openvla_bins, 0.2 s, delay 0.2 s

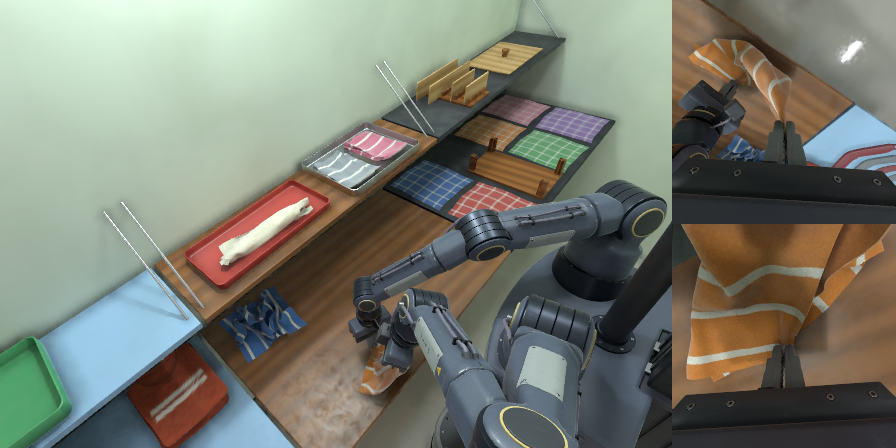R 106 345 1080, 13 76 64, -89 37 -26, 2. L 111 296 827, -21 65 73, -27 68 -68, 2. Base. Camera 1013, -10 -72 -69

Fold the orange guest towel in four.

130 117 122 129 136 135 0 126 124 127 126 120 116 0 128 128 128
